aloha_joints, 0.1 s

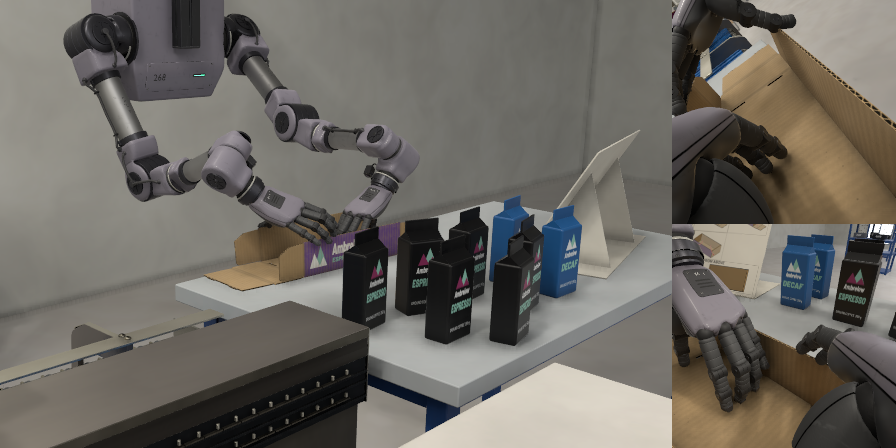R joints 21 -8 94 32 -81 -3, 573 -75 864, -11 54 -83, 94 32 8, 96, tips 19 -38 106, 29 132 105, 5 136 103, -19 135 100, -45 126 80. L joints 50 -9 44 32 -94 -83, 610 74 819, -5 -1 -100, 6 100 -1, 96, tips 16 8 123, 26 -106 124, 5 -104 127, -16 -107 122, -40 -102 103. Torso joints 426. Base. Camera 1880 -1417 1354, -65 72 -24, 74 67 3
[0.877, -0.158, 0.766, 0.558, -1.640, -1.454, 1.00, 0.016, 0.008, 0.123, 0.026, -0.106, 0.124, 0.005, -0.104, 0.127, -0.016, -0.107, 0.122, -0.040, -0.102, 0.103, 0.365, -0.135, 1.649, 0.552, -1.411, -0.054, 1.00, 0.019, -0.038, 0.106, 0.029, 0.132, 0.105, 0.005, 0.136, 0.103, -0.019, 0.135, 0.100, -0.045, 0.126, 0.080, 0.426, 0.000, 0.000, 0.000]

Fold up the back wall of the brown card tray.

[0.869, -0.175, 0.848, 0.511, -1.715, -1.398, 0.99, 0.015, 0.011, 0.123, 0.026, -0.106, 0.125, 0.005, -0.092, 0.128, -0.016, -0.106, 0.121, -0.040, -0.101, 0.103, 0.363, -0.127, 1.631, 0.566, -1.424, -0.042, 1.00, 0.012, -0.043, 0.100, 0.029, 0.132, 0.105, 0.005, 0.132, 0.107, -0.019, 0.131, 0.104, -0.044, 0.124, 0.082, 0.425, 0.000, 0.000, 0.000]
